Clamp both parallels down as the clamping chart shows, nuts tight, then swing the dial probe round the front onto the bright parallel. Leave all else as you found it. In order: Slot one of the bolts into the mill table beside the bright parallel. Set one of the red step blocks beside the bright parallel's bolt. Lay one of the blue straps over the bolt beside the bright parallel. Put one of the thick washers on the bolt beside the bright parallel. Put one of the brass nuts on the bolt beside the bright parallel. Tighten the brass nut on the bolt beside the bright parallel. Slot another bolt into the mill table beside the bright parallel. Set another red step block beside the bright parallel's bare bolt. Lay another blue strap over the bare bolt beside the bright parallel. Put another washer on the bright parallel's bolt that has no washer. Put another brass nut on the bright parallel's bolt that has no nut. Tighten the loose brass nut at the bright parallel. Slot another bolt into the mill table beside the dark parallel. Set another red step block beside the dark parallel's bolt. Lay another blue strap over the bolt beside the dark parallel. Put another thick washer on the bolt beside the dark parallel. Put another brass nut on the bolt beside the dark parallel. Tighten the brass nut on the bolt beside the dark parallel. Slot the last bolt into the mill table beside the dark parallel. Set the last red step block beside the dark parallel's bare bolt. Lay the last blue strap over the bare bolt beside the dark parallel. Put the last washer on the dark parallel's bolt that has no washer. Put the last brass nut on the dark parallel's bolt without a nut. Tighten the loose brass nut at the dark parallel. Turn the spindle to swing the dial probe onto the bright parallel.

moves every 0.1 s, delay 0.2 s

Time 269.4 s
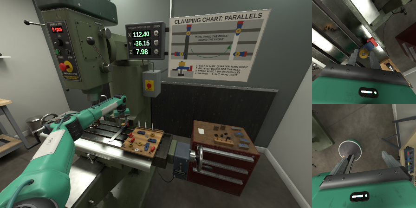C525 R636544243500600500585500447110e644531160 L437630440500600500590500543037e406575352 E532524

L500499499500444500500e503499501
L500499499500443499500
L499498499500444499500
L500499499500444500500
L500499499500444500500
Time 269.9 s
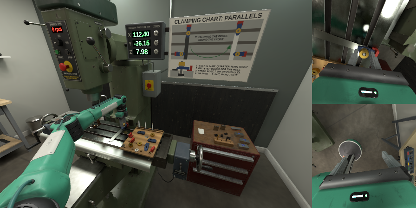C525 R636544243500600500585500447110e644531160 L437630440500600500506500600037e406575352 E532524

L500499499500444500500e503501501
L500499499500444500500
L500499499500444500500
L500499498500444500500e502499501
L500499498501443500500
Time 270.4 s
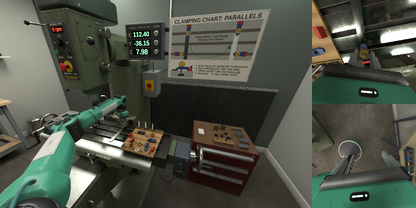C525 R636544243500600500585500447110e644531160 L437630440500600500416500555037e406577352 E532524

L500498499501444500500
L500499499500444499500
L500499499500443499500
L499499499500443500500e503500501
L499499498500444500500
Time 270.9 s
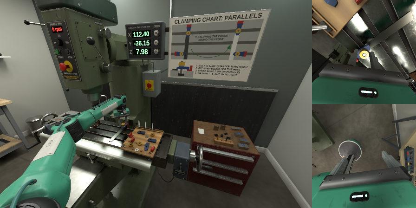C525 R636544243500600500585500447110e644531160 L437630440500600500412500453037e406577352 E532524

L500498498500444500500
L500499498500444500500
L500499499501444500500
L500499499501444500500e502500502
L500499499500444500500
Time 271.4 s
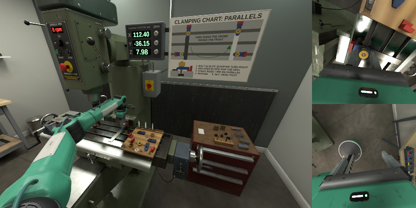C525 R636544243500600500585500447110e644532160 L437630440500600500508500400037e407579352 E532524

L499498499500448500500
L500499499501467500500
hold
hold
hold
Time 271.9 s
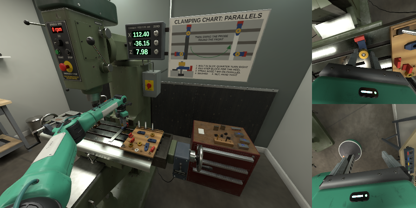C525 R636544243500600500585500447110e644531160 L437630440499600500572501430037e407579352 E532524

L500499499500500500463
hold
hold
hold
L499499498500513499500
L499499498500535499500
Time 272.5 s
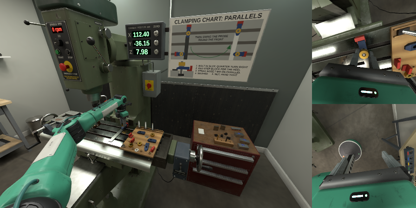C525 R636544243500600500585500447110e644531160 L437630440499600500572501430029e407579352 E532524

L499499498500551500500e501495502
L500499498500556500500
L500499498500556500500
L500499498500556500500
L500499498500556500500
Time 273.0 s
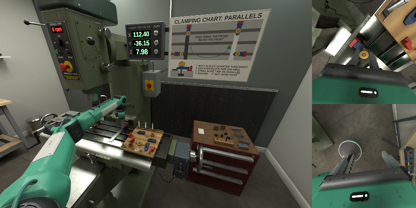C525 R636544243500600500585500447110e644531160 L437630440501600500503500400029e406578352 E532524

L500499498500557501500
L500499499500557501500e503495502
L500499499500556500500
L500498499500556500500
L500498499500557500500
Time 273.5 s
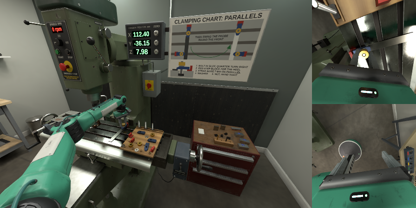C525 R636544243500600500585500447110e644531160 L437630440500600500420500440029e406577352 E532524

L500498499500557500500
L500498498500556500500
L500499498500556500500
L500499498500557500500e502497501
L500499498500556500500
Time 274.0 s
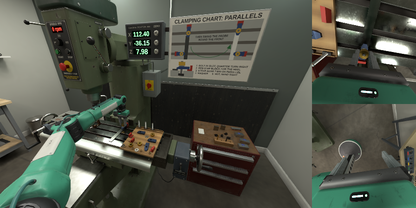C525 R636544243500600500585500447110e644531160 L437630440500600500408500540029e406577352 E532524

L500498498500556500500
L500498498500556500500
L500498498500557500500
L500498498500557500500e503496503
L500498498500557500500
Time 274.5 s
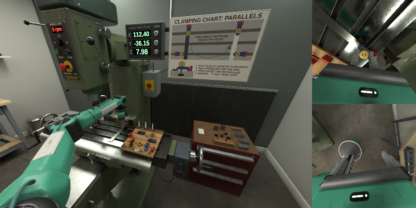C525 R636544243500600500585500447110e644532160 L437630440500600500501500600029e406576352 E532524

L500498498500556500500
L500498498500556500500
L500498498500556500500
L500498498500557500500
L500498498500544500510e503498502
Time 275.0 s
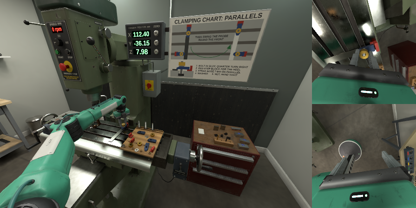C525 R636544243500600500585500447110e644532160 L437630440500600500582500557029e405576352 E532524

L500498498500521500508
L500498498500505500500
hold
L499499499500487500500
L499499499500464500500
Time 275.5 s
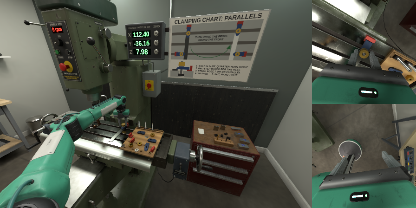C525 R636544243500600500585500447110e644532160 L437630440500600500600500499037e405575352 E532524

L500499499500449500500
L500499499500445500500e504500503
L500499499500444500500
L500499499500443500500
L500499498500444500500
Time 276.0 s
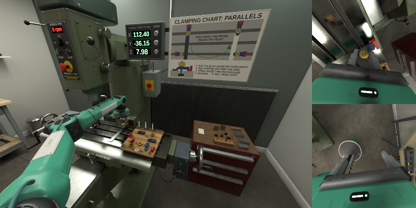C525 R636544243500600500585500447110e644531160 L437630440500600500573500569037e406575352 E532524

L500499498500444500500e502499501
L500499499500444500500
L499498499500444499500
L500499499500444499500
L500499499500444500500
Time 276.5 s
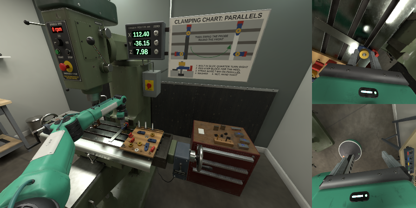C525 R636544243500600500585500447110e644531160 L437630440500600500486500599037e406576352 E532524

L500499499500444500500e503499502
L500499498500443500500
L500498498500443500500
L500499499500444499500
L500499499500444499500
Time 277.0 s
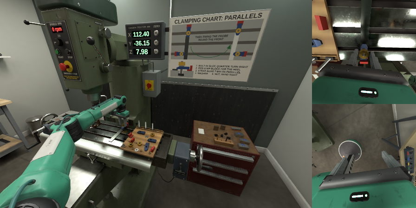C525 R636544243500600500585500447110e644531160 L437630440500600500407500536037e406576352 E532524

L500499499500444500500e503500501
L500499499500444500500
L499499499500444500500
L499499498500444500500
L500498498500444499500e501499501
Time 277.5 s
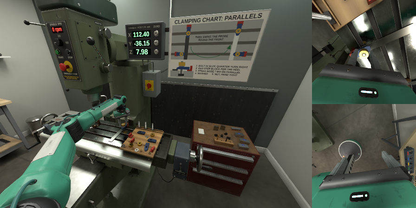C525 R636544243500600500585500447110e644532160 L437630440500600500423500436037e406577352 E532524

L500499499500444499500
L500499499500444500500
L500499499500444500500
L500499499500444500500
L500499498500456500500
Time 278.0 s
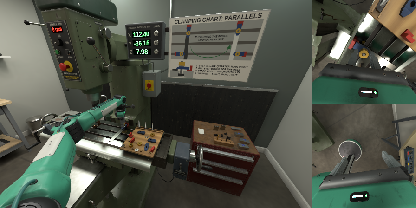C525 R636544243500600500585500447110e644531160 L437630440500600500518500402037e406578352 E532524

L499499498500479500500
L499498499
hold
hold
L500499499500500500463
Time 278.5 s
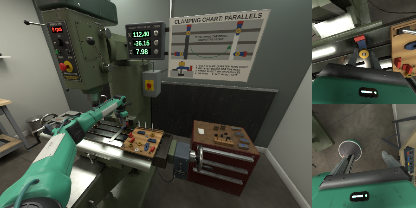C525 R636544243500600500585500447110e644531160 L437630440500600500571500430037e406579352 E532524

hold
hold
hold
L500499499500513500500e502497501
L500499499501535500500
L501499499501551500500
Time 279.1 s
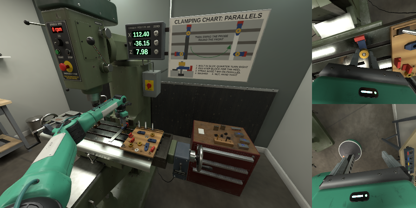C525 R636544243500600500585500447110e644531160 L437630440500600500570500428028e407579352 E532524

L501499499500556500500
L501499499500556500500e502496501
L501499499500556500500
L500499498500556500500
L500499498500557500500
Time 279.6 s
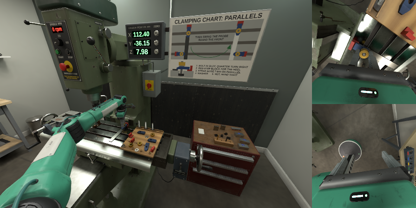C525 R636544243500600500585500447110e644531160 L438630440500600500492500400028e406578352 E532524

L500499498500556500500
L500499498500556500500
L500499498500557500500e502498502
L500499498499557500500
L500499498499556500500
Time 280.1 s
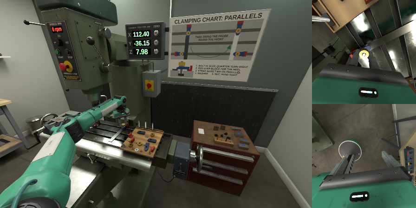C525 R636544243500600500585500447110e644531160 L437630440500600501405500468028e406577352 E532524

L500499498500555500500e502497502
L500499498500556501500
L500499498500557501500
L500499498499556501500
L499499498499556500500
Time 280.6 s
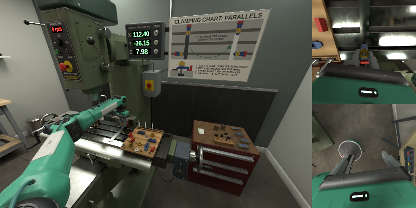C525 R636544243500600500585500447110e644531160 L438630440500600501419500559028e406576352 E532524

L499499498500556500500e502498502
L499499498500557500500
L499499499500557501500
L499499499500556501500
L499499499500556501500e502496501
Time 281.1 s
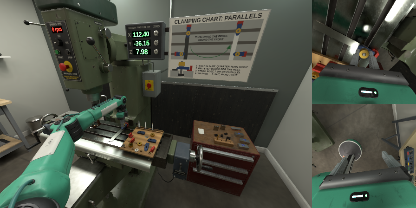C525 R636544243500600500585500447110e644532160 L438631440500600500523500597028e406576352 E532524

L500499499500556500500
L499499499500556500500
L500499499500556500500
L500499499500543500510
L500499499501521500509
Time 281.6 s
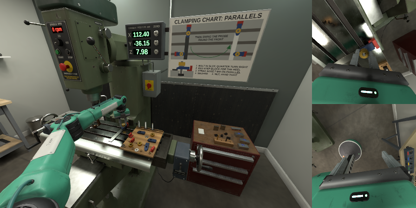C525 R636544243500600500585500447110e644531160 L438630440500600500593500538028e406575352 E532524

L500499499501506500500
hold
L500498499500487500500
L500498499500464500500
L500499498500449500500e503500502
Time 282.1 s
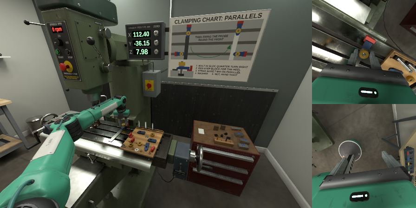C525 R636544243500600500585500447110e644531160 L438631440500600500600500499037e406575352 E532524

L500500498500444500500
L499499499500444500500
L500499499500444499500e503500502
L500499499500444499500
L500498499500444500500
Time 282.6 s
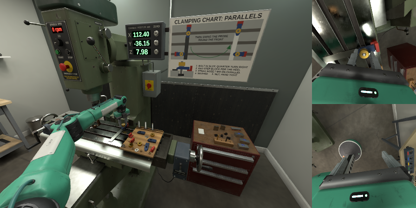C525 R636544243500600500585500447110e644532160 L438631440500600500556500583037e406576352 E532524

L500499498500444500500
L500499498500444500500
L499499499500443500500e503498502
L500498499500444500500
L500498499500444500500
